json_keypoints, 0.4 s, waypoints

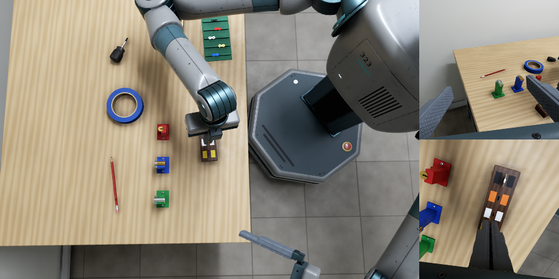R 497 -150 91, 16 9 -98, -91 40 -11, 1. L 628 137 277, 49 -78 -40, -79 -59 17, 128. Camera 580 -37 1036, -9 -11 -99, -81 59 1
{"right": {"points": [477.8, -161.3, 209.0, 506.9, -154.2, 92.3, 487.5, -145.7, 89.9]}, "left": {"points": [569.3, 230.4, 325.2, 569.1, 93.8, 290.1, 686.2, 180.5, 264.2]}}

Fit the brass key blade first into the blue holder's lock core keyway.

{"right": {"points": [481.3, -128.6, 218.2, 517.8, -146.9, 104.9, 498.3, -143.3, 99.9]}, "left": {"points": [569.2, 230.5, 325.0, 568.9, 94.0, 290.0, 686.1, 180.6, 264.1]}}
